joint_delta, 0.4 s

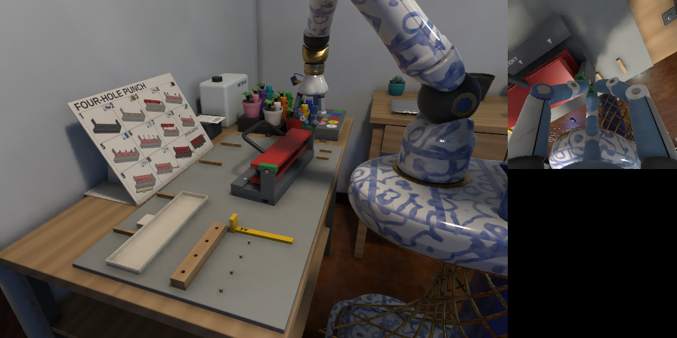R joints -23 39 -74 119 46 58 82, 378 -213 132, 0 1 -100, -92 -39 -1, 10, tips 0 -14 143, 12 6 144, -11 6 143. Torso joints 520. Base. Camera 209 744 453, 32 -83 -45, -94 -34 -3

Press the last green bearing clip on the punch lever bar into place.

R471495486505490503521522t500489504i508505502m490506503
